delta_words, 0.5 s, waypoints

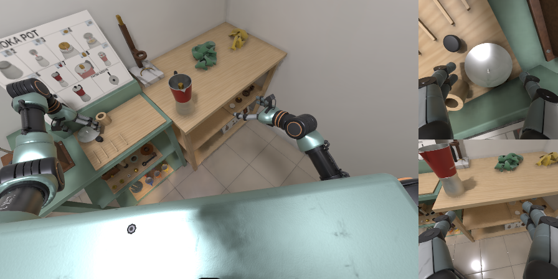R 169 513 431, -53 45 71, 80 1 60, 118, tips 0 -68 145, 12 67 146, -12 67 146. L -586 595 369, 1 100 0, -99 1 -13, 113, tips 0 66 146, 12 -64 147, -12 -64 147. Base. Camera 1429, 0 88 47, 100 0 0

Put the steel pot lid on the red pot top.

R right 0 open 1t500499500i500500500m500500500 L left 2 down 2 away 3 tipaway 0 close 1t500500499i500500500m500500500 B500500500
